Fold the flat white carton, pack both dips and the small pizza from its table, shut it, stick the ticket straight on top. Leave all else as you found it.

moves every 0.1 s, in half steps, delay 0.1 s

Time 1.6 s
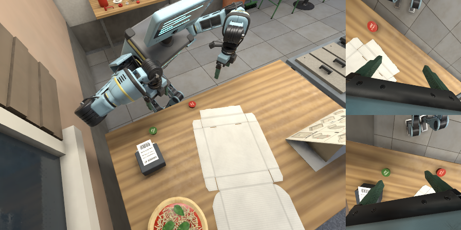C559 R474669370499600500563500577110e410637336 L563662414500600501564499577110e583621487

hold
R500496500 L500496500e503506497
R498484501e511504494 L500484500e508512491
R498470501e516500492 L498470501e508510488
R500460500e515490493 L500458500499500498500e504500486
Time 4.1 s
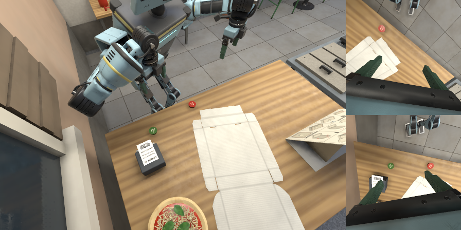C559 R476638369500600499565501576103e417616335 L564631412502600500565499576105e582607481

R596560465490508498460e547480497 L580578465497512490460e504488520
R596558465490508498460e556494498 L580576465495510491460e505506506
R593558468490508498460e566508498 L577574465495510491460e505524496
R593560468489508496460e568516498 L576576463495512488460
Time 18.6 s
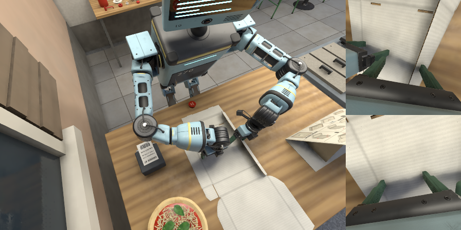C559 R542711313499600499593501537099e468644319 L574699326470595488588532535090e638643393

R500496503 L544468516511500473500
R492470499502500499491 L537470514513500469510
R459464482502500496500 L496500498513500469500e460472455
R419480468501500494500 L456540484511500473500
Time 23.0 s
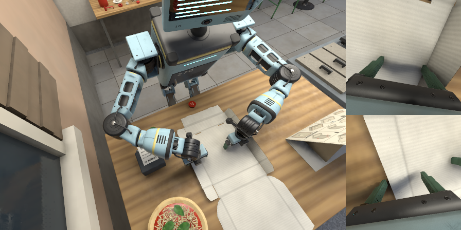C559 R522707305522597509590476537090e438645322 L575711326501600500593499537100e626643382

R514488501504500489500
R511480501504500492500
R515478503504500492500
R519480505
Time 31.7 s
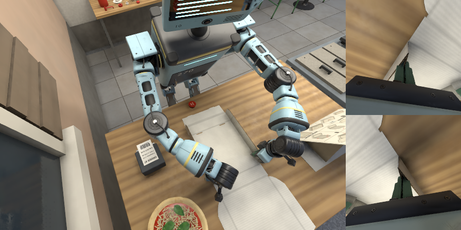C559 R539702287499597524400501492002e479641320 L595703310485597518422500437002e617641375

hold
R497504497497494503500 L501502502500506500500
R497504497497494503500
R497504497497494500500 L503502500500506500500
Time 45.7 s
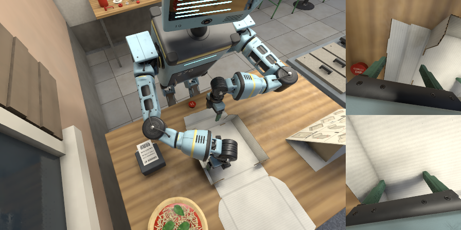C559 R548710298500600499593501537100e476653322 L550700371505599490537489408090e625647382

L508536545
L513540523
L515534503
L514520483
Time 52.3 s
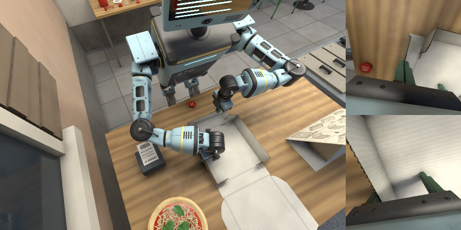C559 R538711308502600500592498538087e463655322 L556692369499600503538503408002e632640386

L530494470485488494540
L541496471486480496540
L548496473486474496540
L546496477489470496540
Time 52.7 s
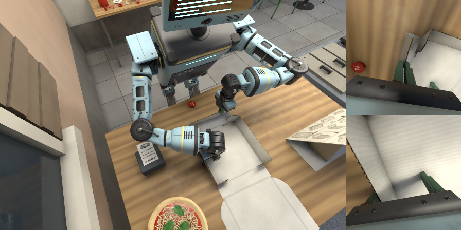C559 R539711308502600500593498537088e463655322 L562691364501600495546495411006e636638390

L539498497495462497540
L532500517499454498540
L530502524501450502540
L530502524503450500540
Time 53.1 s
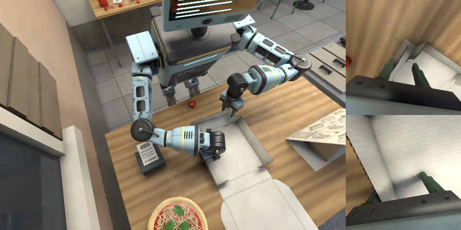C559 R539711308502600500593498537088e463655322 L570690365505600493570491429063e641639395

L530502524503452500535
L532504523505452503516e524500532
L528508524510458515500
L522512523512466527500
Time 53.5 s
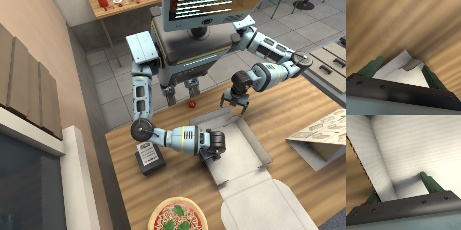C559 R539711308502600500593498537088e463656322 L576691370504600498591495458100e647640403

L512514511513482531500
L501514494513496531500
L496514485511504532500
L493512482510502531494
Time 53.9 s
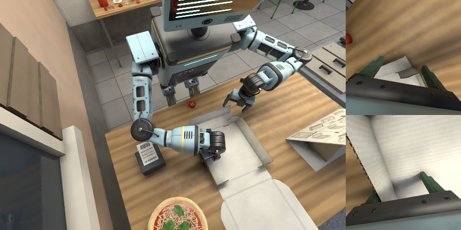C559 R539711308502600500593498537088e463656322 L578694372481598507593520469101e652644414

L487508472509486529500
L480502460507470528495
L474498456504462527500
L470498454503460526497
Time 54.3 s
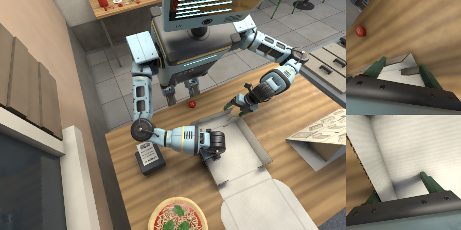C559 R539711308502600500593498537087e463656322 L575695366459591508589541483089e652648417

L480504457500456518500
L494510461498452510496e506506516
L503514466497452503500e506502516
L508518465497454497496e504500507
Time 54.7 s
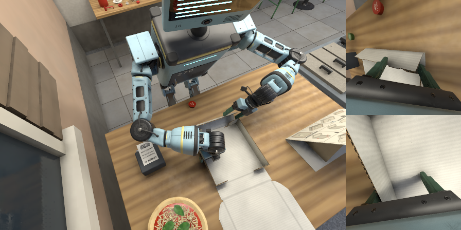C559 R539711308502600500593498537087e463656322 L572695359450586493585551514081e652649419

L510522465501456492500e496504495
L512524467504458486497
L513526469506468479500
L510526468510478474492
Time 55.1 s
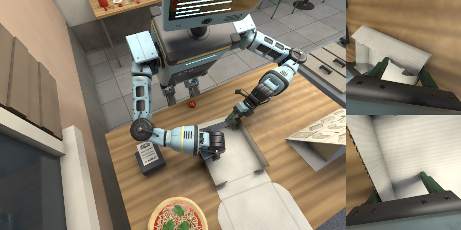C559 R539711308502600500593498537087e463655322 L574697354460590481580544541077e651650416

L508528472513488471500
L506530482514494470491
L501536492516500469500
L501546502518500462500
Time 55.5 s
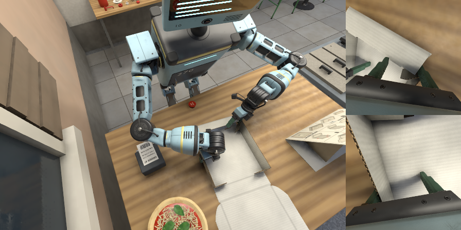C559 R539711308502600499593499537087e463655322 L575699351471594484582533548076e648649410

L499560508523504455500
L496576517528508449500
L489554506518508465500
L501532507511504475500
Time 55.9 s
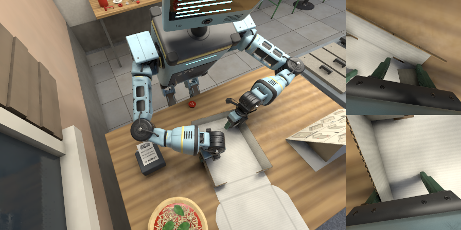C559 R539711308502600501593498538088e463655322 L574709353493600497588508547068e640651398

L501522504
L501516504503502495500
hold
hold
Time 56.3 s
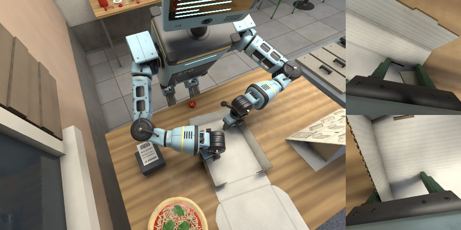C559 R539711308502600500593498538088e463655322 L574711353501600500589499546067e638651396

L497498518500498500500e505494503
L495476535500500500505
L506448545502520499500
L518430547502544496513
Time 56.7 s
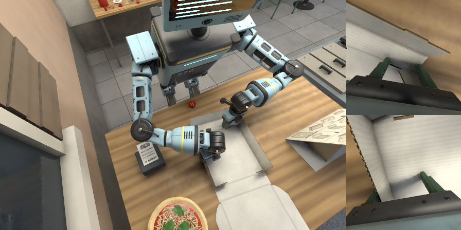C559 R539711308502600500593498538088e463656322 L574705359501600500591499542072e641648397

L523444543503556497500
L521466538501560502500
L521478532500560503500
L522482533500560503518e529474536
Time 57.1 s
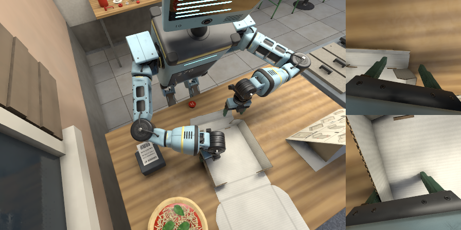C559 R539711308502600500593498538088e463656322 L578696368501600499600499500085e647642404

L522492549501564502500
L523506559502564499500
L522532542502542499500
L517550512
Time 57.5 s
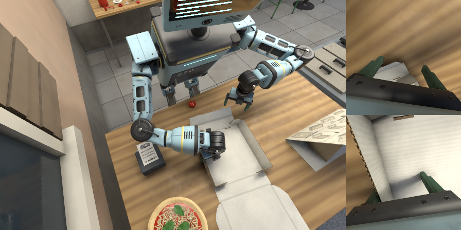C559 R539711308502600500593498538088e463656322 L583697378500600499591499459103e652640413

L515536480503502503500
L517508460502500506500
L517486455503498510500
L515480462507498515500
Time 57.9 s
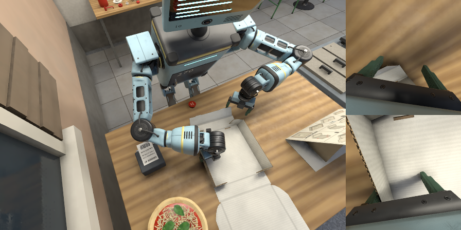C559 R539711308502600500593498538088e463656322 L586701372496600502591504458103e652642415

L510480468508500519500
L507484474509502521503
L502490477510504518500
L498494481508506516500
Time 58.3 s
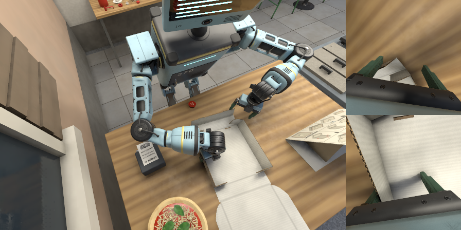C559 R539711308502600500593498538088e463656322 L588697366482598509589520458106e653641416

hold
L499500496
L499502498500502500500
hold
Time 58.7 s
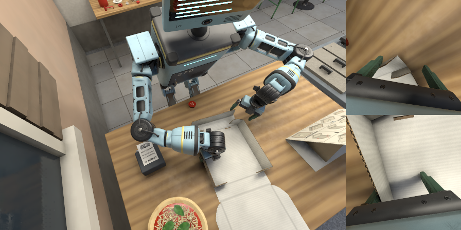C559 R539711308502600500593498538088e463656322 L588697365478597511586525456106e653641415

hold
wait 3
L502500496
hold
hold
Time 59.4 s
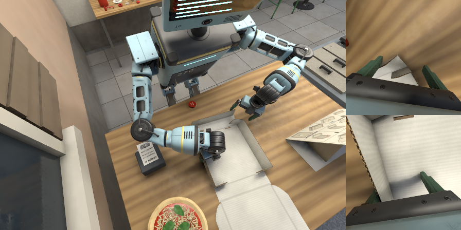C559 R539711308502600500593498538088e463656322 L588697365478597511586525456106e653641415

hold
L492500491504498507496
L482498481508494516488
L475494469509484521500e492504484
L471492462509472521496
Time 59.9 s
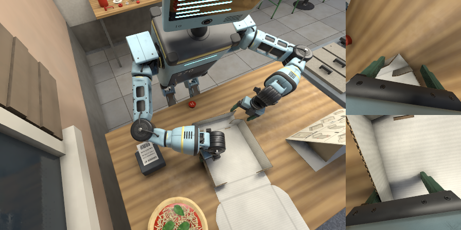C559 R539711308502600500593498538088e463656322 L585696362470594514585533460094e652642413

L467492460508464522500
L467492463506460523495
L478498467502456519500
L492504468500450513497
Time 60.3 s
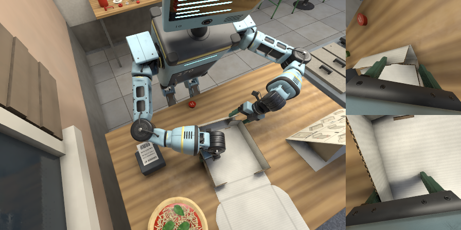C559 R539711308502600500593498538088e463656322 L579694355453588509587548486086e651645412

L500510472499448506500
L500514472499450498494
L503518472501454492500
L503520472503458487496e494496487
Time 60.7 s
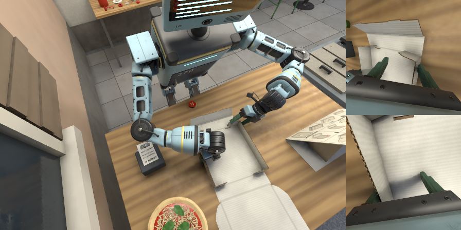C559 R539711308502600500593498538088e463656322 L579696349452587490585549519077e652646415

L504520473505468481500e489488470
L504520473507480476494
L503520479510490474500
L500522484510498474500
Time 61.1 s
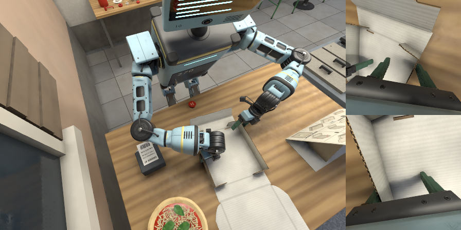C559 R539711308502600500593498538088e463656322 L581700344470594487586533539069e648643407

L499526496509502477500
L497530505508504478500
L496536514508506478500
L496538517509508480500
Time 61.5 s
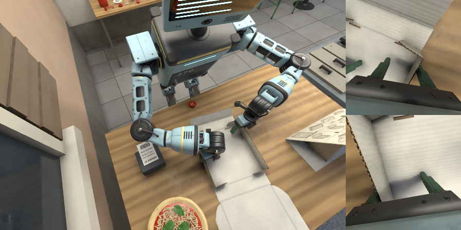C559 R539711308502600500593498538088e463656322 L581705344488599494591514540069e643643399

L496540514509508482500
L498534507507506484500
L500522503504502489500
hold
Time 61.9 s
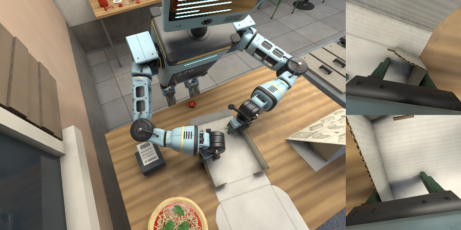C559 R539711308502600500593498538088e463656322 L580711346500600500593500536068e639645394

hold
L516490510502504499524
L527464520500508503537e529472526
L524436529496516511500
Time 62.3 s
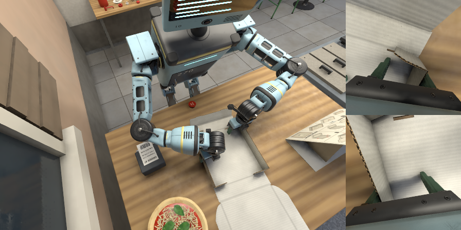C559 R539711308502600500593498538088e463656322 L582709347500600500594500534068e642642397

L512428537494524518539
L505446537497532518500
L502468534498538517500
L503480532500540516500
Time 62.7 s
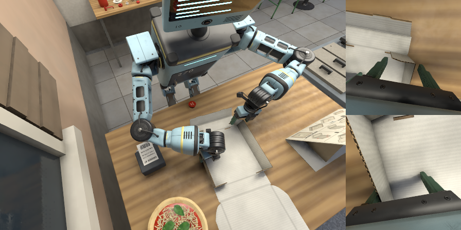C559 R539711308502600500593498538088e463656322 L584696355488599498598512515095e650638408

L505484535500542516500
L506488552501552507500
L505494569500558497500e516486529
L499502574498550488500
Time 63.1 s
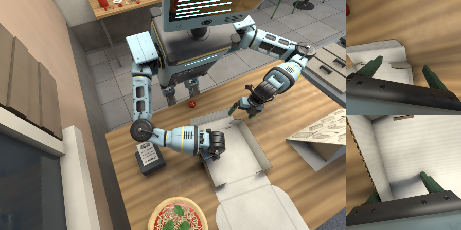C559 R539711308502600500593498538088e463656322 L585693365480598503596520480107e654636415

L495510566496534485500
L501536536492520478500
L508556501488508473500
L511552470491506479500
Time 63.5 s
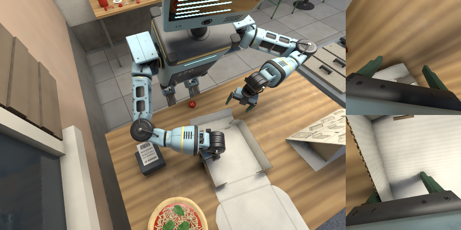C559 R539711308502600500593498538088e463656322 L585698376495600502590506457107e653638414

L511536450494508487500
L497516446495510488500
L478502448495510491500
L464492457500506500500e471494452
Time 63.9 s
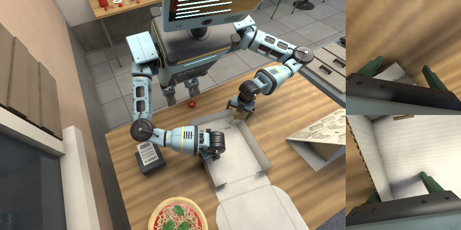C559 R539711308502600500593498538088e463656322 L585704366506600497587494452107e648640405

L459490469505502509500e479494465
L469488479507498515500
L482490484510494518491
L491494489506494513500
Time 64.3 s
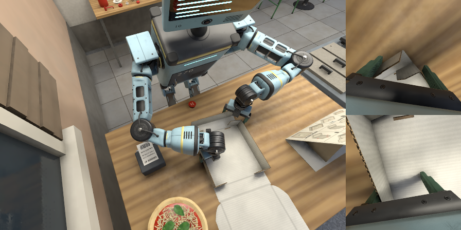C559 R539711308502600500593498538088e463656322 L578702360499600501587501451107e645640400

hold
L500502497498498501497
hold
L500502497500500500500
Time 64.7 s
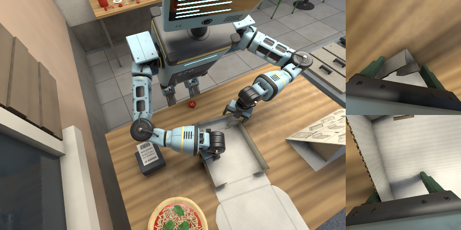C559 R539711308502600500593498538088e463656322 L577701360495600503588506453098e645640400

hold
hold
L498516501497506497506
L498532507495510494507
L498538504495508494500
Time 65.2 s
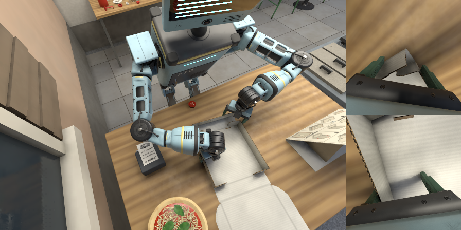C559 R539711308502600500593498538088e463656322 L577703360497600502587504450105e644641400

L500532500496504495500
L502512496499498498500
L502492493501494502500
L503478487503488503500
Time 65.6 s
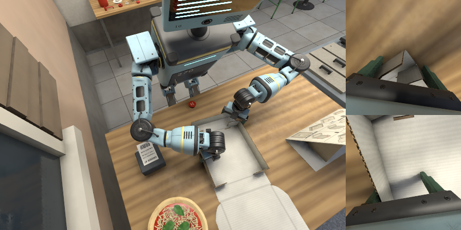C559 R539711308502600500593498538088e463656322 L577707361499600500586501449105e644643400

L503474485502484506493
L503476482503478510500
L505478478505474512490
L504484476505470512500
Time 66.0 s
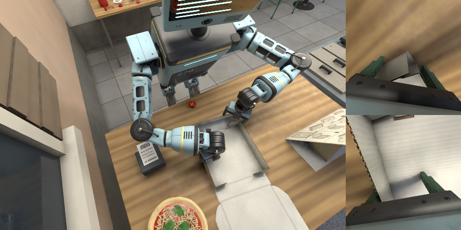C559 R539711308502600500593498537088e463656322 L578702358493600503591508460093e645641401

L502488475503468513494
R498514504 L504492476501468514500
L503494479500470516495
L502494483500478516500e511498517
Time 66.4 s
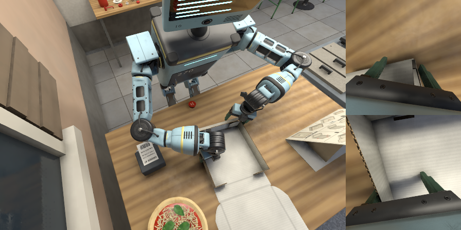C559 R539711308502600500593498537088e463656322 L578700355482598504596518481081e647643404

L503492487501486514500
L501492489500488513500
L501494489499486511500
L501500489498482504500
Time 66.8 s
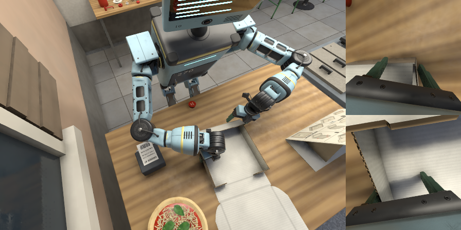C559 R539711308502600500593498537088e463656322 L578699353472596503596528491081e648643406

L501506489500480497496
L501508489499482496500
L504510486499480496494
L505510481499474498500
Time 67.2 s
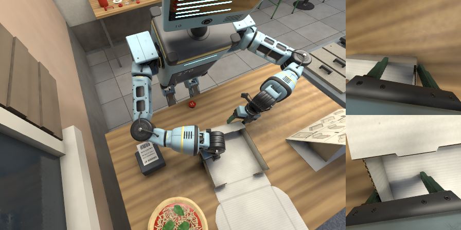C559 R539711308502600500593498537088e463656322 L578699352472596499596528502078e648643407

L507512476500470500496
L505514475500472500500
L507516474499474498500
L507520476501476494500
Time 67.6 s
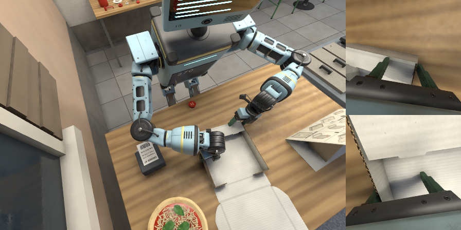C559 R539711308502600500593498537088e463656322 L579699348471596494594529520074e648644407

L509524477502480490500
L509528480503484485500
L507528484503488482495
L505528493504490483500
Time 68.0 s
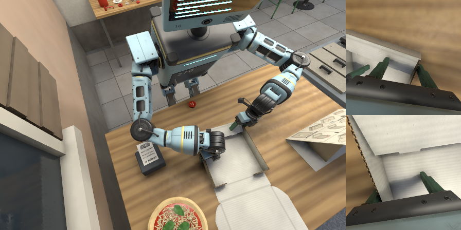C559 R539711308502600500593498537088e463656322 L580702344478597493592524531073e646644403

L503530500504490483497
L498538510508494481500
L496544517509498477500
L496544517509502477500e475504469
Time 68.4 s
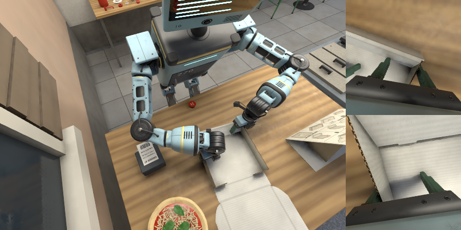C559 R539711308502600500593498538087e463656322 L580707344490599496592511537068e642645398

L498538510508504481500
L499524506505504488500
hold
hold
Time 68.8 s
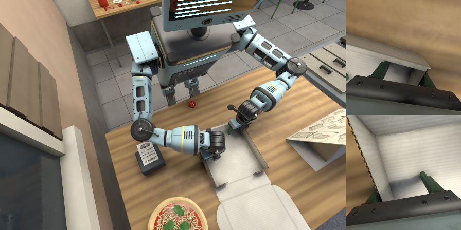C559 R539711308502600500592498538087e463656322 L580711345500600499593500536067e639645395

R498504481499500506523 L499520506
R496488464 L499522506505500496500
R492460468 L499526506
R485430489500500500500 L501528507505500493500
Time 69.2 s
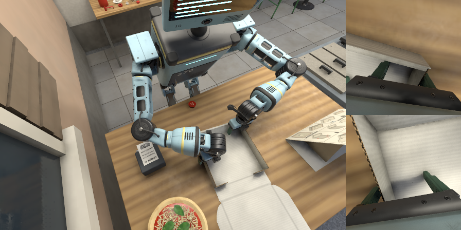C559 R539709304500600500593500538110e464653321 L580711345500600499593500536067e639645395

R489410509
R498408525500494500500e493456488
R505442547500458500500e501468492
R508484563498422501460e500488497
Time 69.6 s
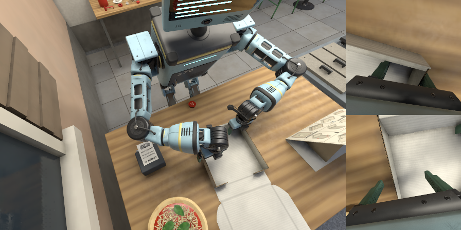C559 R537690307501600499590500543110e462645319 L580711345501600499593500536067e639645394

R505506569498406501460
R503508567500402500460
R499508565501402502469
R500508562501402502500
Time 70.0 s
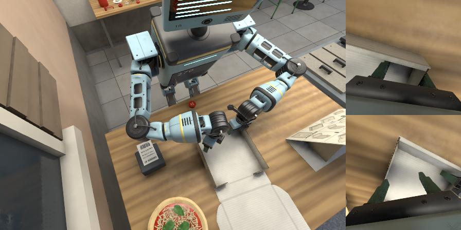C559 R538691323501600499541500591066e462646319 L580711345500600499593500536067e639645395

R499508558500402500500e504494499
R499506550500408500500
R499504527500444500500
R501502507500480500500
